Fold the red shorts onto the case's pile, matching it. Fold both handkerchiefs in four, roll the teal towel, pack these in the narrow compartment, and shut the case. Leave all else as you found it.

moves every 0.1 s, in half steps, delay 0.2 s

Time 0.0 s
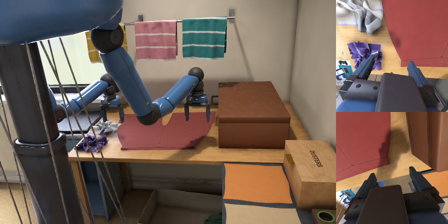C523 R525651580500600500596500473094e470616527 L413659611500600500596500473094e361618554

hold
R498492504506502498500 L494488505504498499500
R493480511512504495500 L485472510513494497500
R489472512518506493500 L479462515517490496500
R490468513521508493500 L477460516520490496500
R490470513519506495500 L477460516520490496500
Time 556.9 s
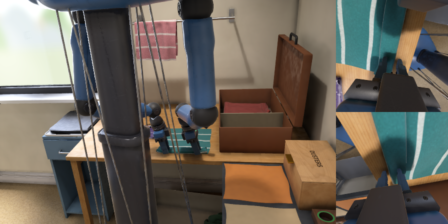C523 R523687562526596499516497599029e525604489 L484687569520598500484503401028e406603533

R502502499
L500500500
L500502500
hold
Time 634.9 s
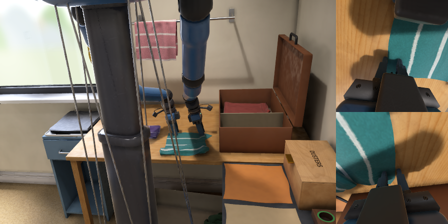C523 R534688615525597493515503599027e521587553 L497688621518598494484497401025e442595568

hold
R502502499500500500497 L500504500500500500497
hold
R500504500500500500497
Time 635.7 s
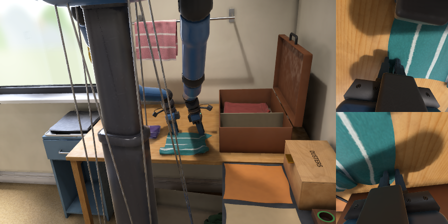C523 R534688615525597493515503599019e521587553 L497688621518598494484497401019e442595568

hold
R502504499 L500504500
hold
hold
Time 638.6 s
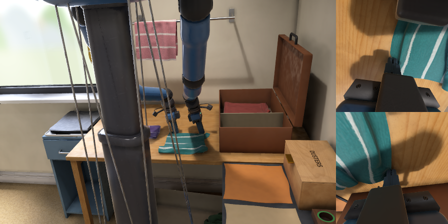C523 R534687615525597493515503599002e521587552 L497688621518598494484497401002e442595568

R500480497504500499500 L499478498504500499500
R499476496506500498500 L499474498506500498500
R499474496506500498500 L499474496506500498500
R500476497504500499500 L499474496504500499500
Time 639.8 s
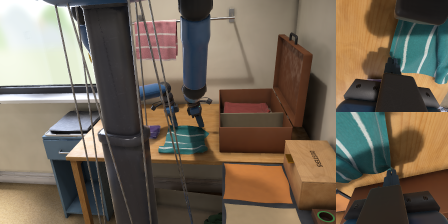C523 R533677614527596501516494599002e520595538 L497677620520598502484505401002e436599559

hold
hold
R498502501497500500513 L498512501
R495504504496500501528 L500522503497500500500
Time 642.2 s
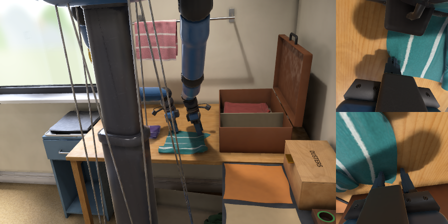C523 R532688616525597494516502599044e520586553 L497685621519598497484500401002e440597565

R500500500
R502502499
hold
hold
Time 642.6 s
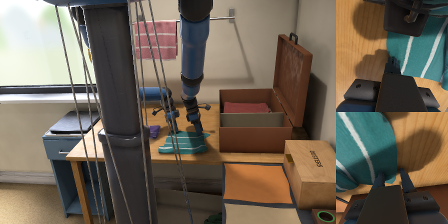C523 R532688616526596494516502599044e519585555 L497685621519598497484500401002e440597565

hold
R500502500
hold
R502502499
R502504499
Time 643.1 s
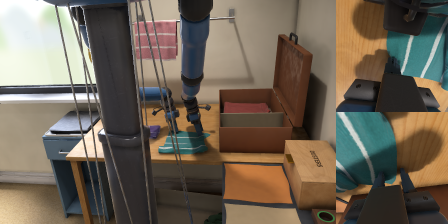C523 R532688616525596494516502599044e520585555 L497685621519598497484501401002e440597565

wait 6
R502504499500500500497
hold
hold
hold
hold
R502504499500500500497
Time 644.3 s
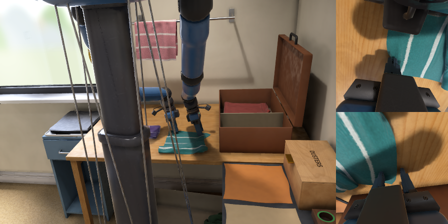C523 R532688616525597494516502599042e520585555 L497685621519598497484501401002e440597565

hold
R500504500502500499497
hold
R502504499500500500497
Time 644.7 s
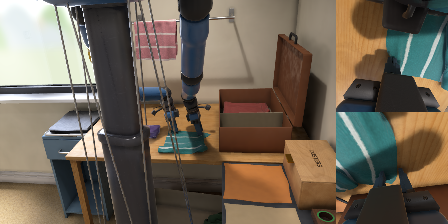C523 R532688616525597494516503599036e520585555 L497685621519598497484501401002e440597565

hold
hold
hold
hold
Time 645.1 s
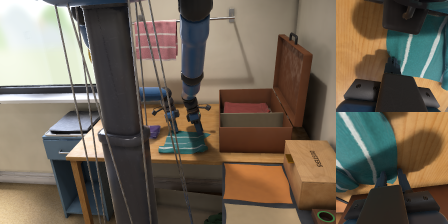C523 R532688616525597493516503599033e520585555 L497685621519598497484501401002e440597565

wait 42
R500504500502500499497
hold
hold
hold
R502504499500500500497
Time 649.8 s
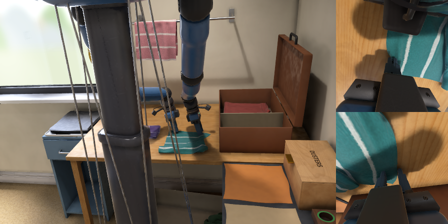C523 R532688616526596494516502599033e520585555 L497685621519598497484501401002e440597565

hold
R502504499500500500497
hold
R502506499503500500497
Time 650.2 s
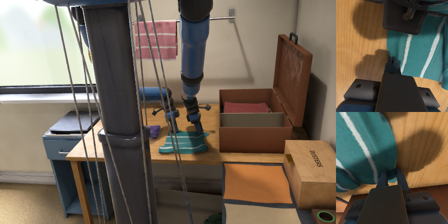C523 R532688616525596493516503599025e520585555 L497685621519598497484501401002e440597565

R500504500
R502504499500500500497
hold
hold
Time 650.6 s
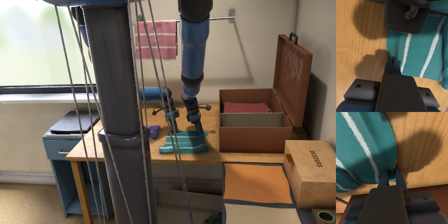C523 R532688616525597494516502599019e520585555 L497685621519598497484501401002e440597565

hold
R500504500502500499497
hold
R500504500500500500497
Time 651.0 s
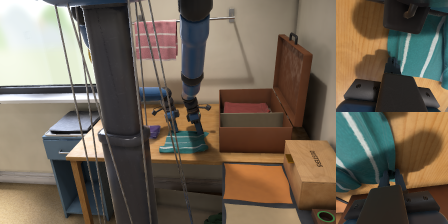C523 R532688616525597494516502599016e520585555 L497685621519598497484501401002e440597565

hold
hold
hold
R502504499500500500497
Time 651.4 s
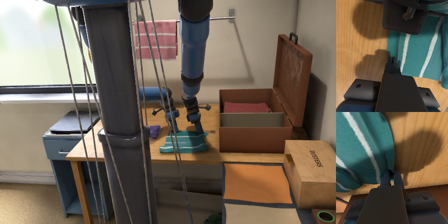C523 R532688616525597494516502599014e520585555 L497685621519598497484501401002e440597565

hold
R502504499502500499497
hold
R500504497500500500497
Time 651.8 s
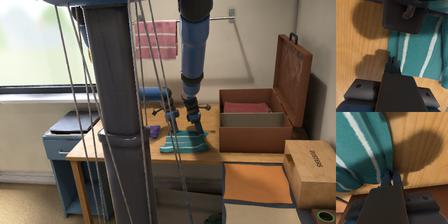C523 R532688617525597494516502599007e520585555 L497685621519598497484501401002e440597565

hold
hold
hold
hold
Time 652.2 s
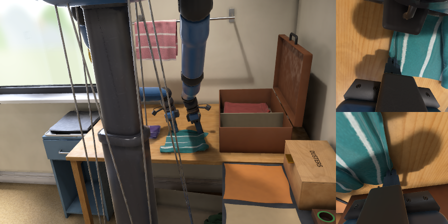C523 R532688617525597494516502599003e520585555 L497685621519598497484501401002e440597565

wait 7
R500502497
R500498497
hold
hold
hold
R500486497502500499500 L499488498501500502500
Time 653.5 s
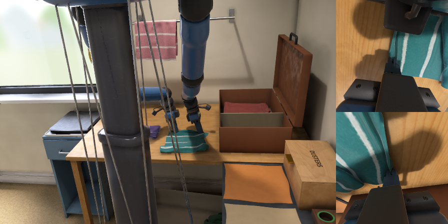C523 R532688616525597494516502599003e520586554 L497685621519598497484500401002e440597565

R500474497504500499500 L499478498503500500500
R499468496504500499500 L500474497503500500500
R498468494504500499500 L499474496503500500500
R499468496504500499500 L497474497503500500500
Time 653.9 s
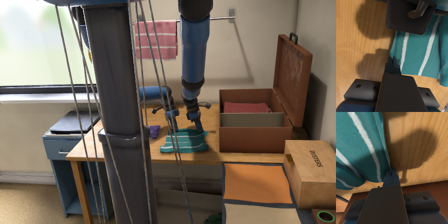C523 R532683616526597496516500599003e520590547 L497682621519598499484502401002e438598563

R500470497504500499500 L499476498503500500500
R500470497504500499500 L500476500503500500500
R499472496504500499500 L499478498503500500500
R500482497 L499486498
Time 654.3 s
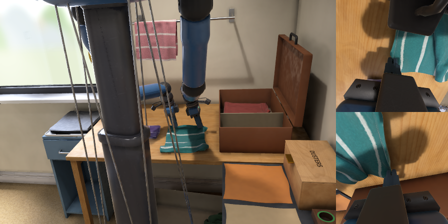C523 R531675615526596500516496599003e520594540 L496675621519598501484504401002e436599560

hold
L500498500
hold
R500496500502500499500 L500498500502500499500
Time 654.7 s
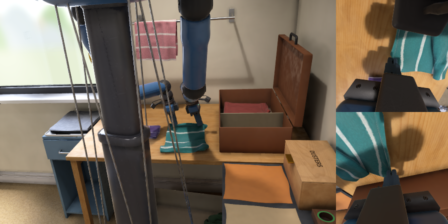C523 R532674615526596501516495599003e520595538 L496674620519598502484505401002e436599559

R500480500507500499500 L499482498507500499500
R500464497512500498500 L497462497513500497500
R501456494516500497500 L499454496516500497500
R501454494516500497500 L499456496516500497500
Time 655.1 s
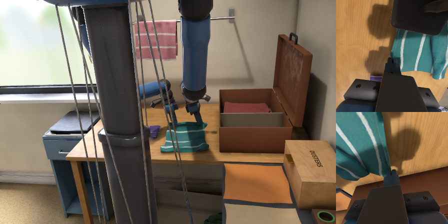C523 R532670615527596505516490598003e520596533 L496670620520598507484510402002e433600556

R500456497515500496500 L497456497516500497500
R502456499515500496500 L497456500514500498500
R502456499514500498500 L499456498514500498500
R502456499514500498500 L499456498516500497500
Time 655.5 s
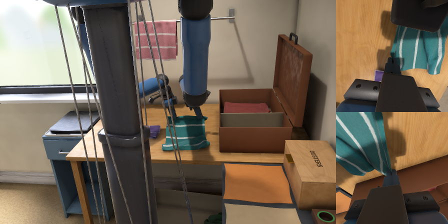C523 R532660614529594517515478596003e520599524 L496660620522596518485522404002e429601550

R502456496516500497500 L497456497516500497500
R502454496515500496500 L497456497514500498500
R502454496515500496500 L497456497514498498500
R502456499516500497500 L497456497516498497500
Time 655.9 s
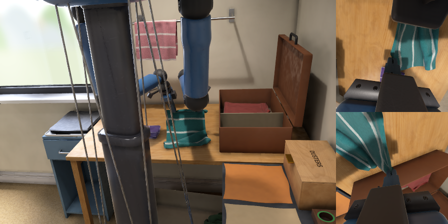C523 R532650613531591528514467593003e520600518 L496650619524593529485533407002e425601546

R502456499516500497500 L499456498516500497500
R502456499515500496500 L497456500514500498500
R504456502513500497500 L497456503514500498500
R505456503514502498500 L498456504514500498500
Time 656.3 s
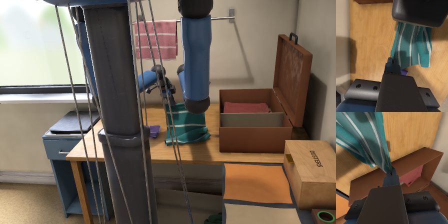C523 R532640613532587538513456589003e521601512 L495640619526588540486544411002e422602542

R505456506516502497500 L499456508514500498500
R505456512515500496500 L502458512514500498500
R506458516513500497500 L503458516514500498500
R508458519513500497500 L503458519514498498500
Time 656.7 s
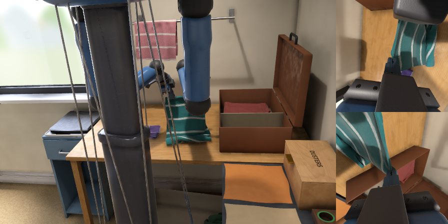C523 R532630614533581547513446583003e521601509 L496630620528583549487554417002e421602541

R509458521513500497500 L504458520514498498500
R508458519515502496500 L504458520514500498500
R508458519515502496500 L504458520514500498500
R507456521513500497500 L502458522514498498500
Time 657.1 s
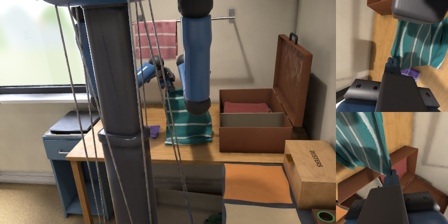C523 R533621618535576555512438577003e521601510 L497621624529577557488562423002e421602542

R509456521513500497500 L504458520514498498500
R509458521513500497500 L504458520513500500500
R508458519513500497500 L505456522513500500500
R507458521515502496500 L504456523514498498500
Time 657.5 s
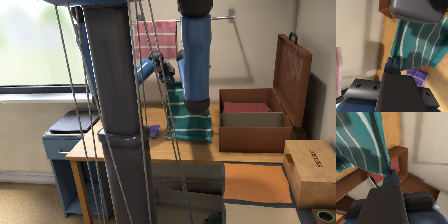C523 R535612623536569563511430571003e521601512 L498612628530570565489570429002e423602543

R507458521515502496500 L502458522514498498500
R507456521513500497500 L504458520514500498500
R508456522513500497500 L504458523514500498500
R509458524513500497500 L504458523514500498500
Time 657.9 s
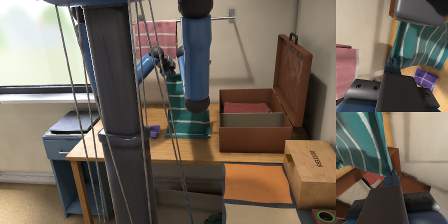C523 R535602627537562570510423563003e521601514 L499602632531562572491577437002e425602545

R510460525513502497500 L503458526513498500500
R509458526512502498500 L505460527512498498500
R507460528510500497500 L506460529512500498500
R509462529510500497500 L504460530512500498500
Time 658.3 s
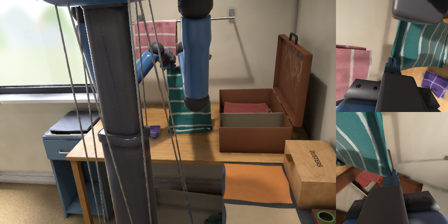C523 R537593632538554575509417556003e520600519 L500593638532555577492583445002e428601548

R510462531512502498500 L504460530510498500500
R510460531512502498500 L504460530510498500500
R509460529510500497500 L504460530512500498500
R509460529510500497500 L504460530512500498500
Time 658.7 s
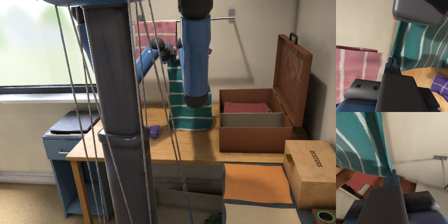C523 R538584639539547579508413548003e520599524 L502584645533547582493587452002e433600552

R509460529512500498500 L504460530510498500500
R509460529512500498500 L504460530510498500500
R509462529510502497500 L506460532512498498500
R510460531510502497500 L506462532512498498500
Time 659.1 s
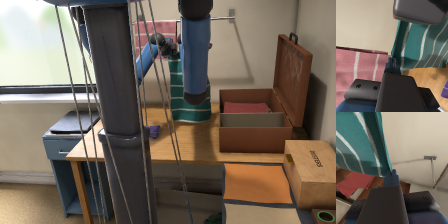C523 R539576644539541583506409542003e520597530 L503576650533542585494591458002e437599556

R510460531510500500500 L504460530512500498500
R509464526510500500500 L505462527510500500500
R506478516 L503476519
L498492507503498500500
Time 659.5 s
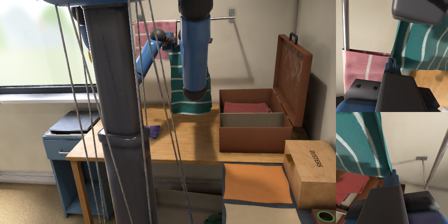C523 R541568651539534585506406535003e520595536 L504568656534534588495594465002e440598561

R503498500
hold
hold
hold
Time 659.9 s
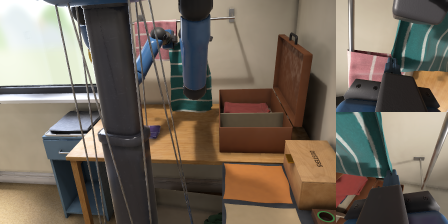C523 R541567651539533586506406534003e520595537 L504567657534533588496594466002e441597561

hold
hold
hold
hold
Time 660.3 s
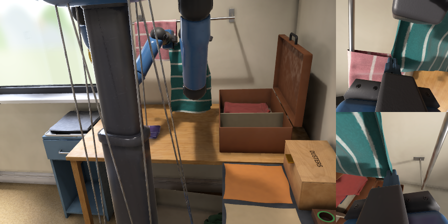C523 R541567651539533586506406534003e520595537 L504567657534533588496594466002e441597561

hold
hold
hold
hold
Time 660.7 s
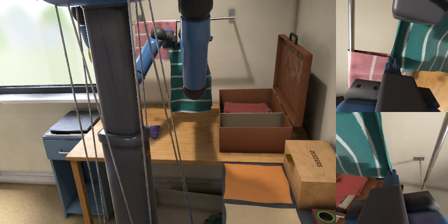C523 R541567651539533586505406534003e520595537 L504567657534533588496594466002e441597561

hold
hold
hold
hold
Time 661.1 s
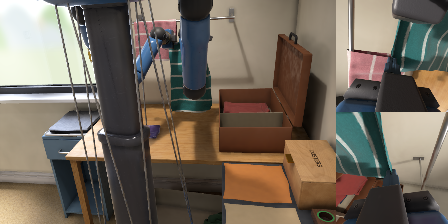C523 R541567651539533586505406534003e520595537 L504567657534533588496594466002e441597561

hold
hold
hold
hold
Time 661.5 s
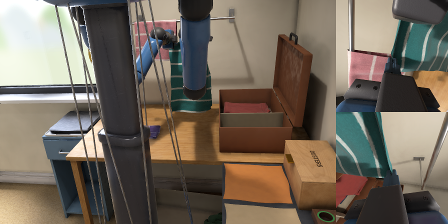C523 R541567651539533586505406534003e520595537 L504567657534533588496594466002e441597561

hold
hold
hold
R502516512497502500500 L500516513497500503500
R502534522493502501500 L501532523493500504500
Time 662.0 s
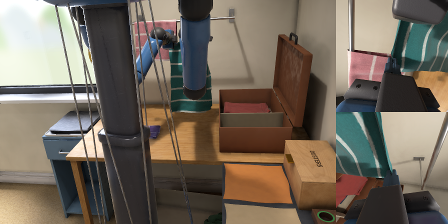C523 R541567651539533586505406534003e520595537 L504567657534533588496594466002e441597561

R500540526490502500500 L499540527491498502500
R499540524490500500500 L500540526491498502500
R498540520490500500500 L498538520490500503500
R499538511490500500500 L497538513490500503500
